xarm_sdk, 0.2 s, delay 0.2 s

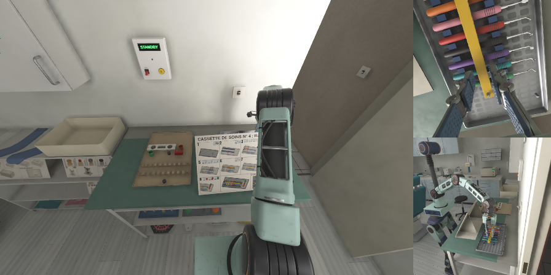R 639 -223 65, -1 -1 -100, 100 0 -1, 28. Base. Camera 2 131 681, 72 -3 -69, -4 -100 0
arm.set_servo_cartesian([638.6, -223.4, 65.3, -179.7, 0.8, 90.0])
arm.set_gripper_position(175)
base.move(0.0, 0.0, 0.0)

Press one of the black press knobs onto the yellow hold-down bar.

arm.set_servo_cartesian([628.3, -137.8, 90.6, -179.8, 0.9, 89.5])
arm.set_gripper_position(144)
base.move(0.0, 0.1, 0.0)
